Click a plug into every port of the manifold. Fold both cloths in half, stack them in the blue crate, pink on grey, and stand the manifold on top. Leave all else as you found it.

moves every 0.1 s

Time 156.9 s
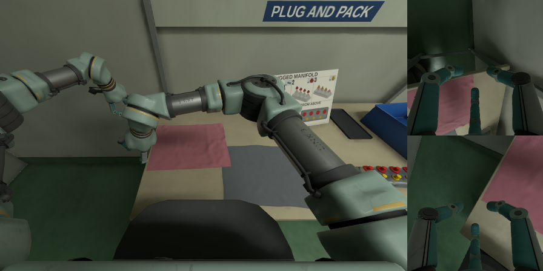C548 R439609327461590517592540500051t500467646i529517647m471517647e532550322 L405609392500594533453471584050t500533647i529483647m472483646e387546304 E500548

L501498498 B500500499
B498501491
B495502475
B491504457
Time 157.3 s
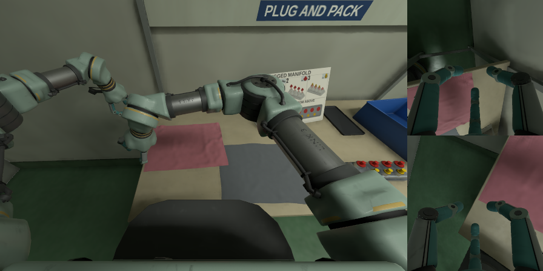C548 R440609327461590517592540500051t500467646i529517647m471517647e531550323 L406609391500594533453471584050t500533647i529483647m472483646e386546302 E500548

B489505444
B487505436
B487505434
B487506438
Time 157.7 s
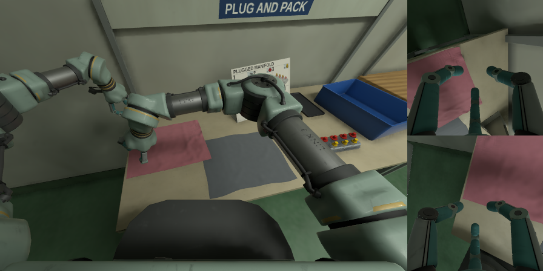C548 R439609327461590517592540500051t500467646i529517647m471517647e530549324 L405609392500594533453471584050t500533647i529483647m472483646e385545302 E500548

B489505447
B492503461
B496502478
B498501488
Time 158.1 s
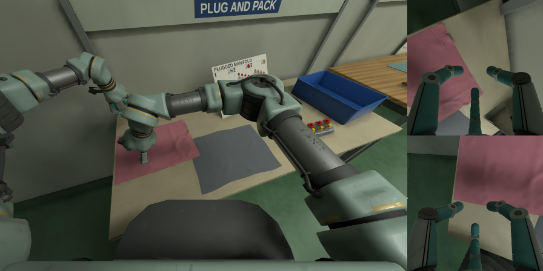C548 R439609328461590517592540500051t500467646i529517647m471517647e532550323 L405609392500594533453471583050t500533647i529483647m472483646e387546304 E500548

B497501483
B495501472
B495502470
B496501481
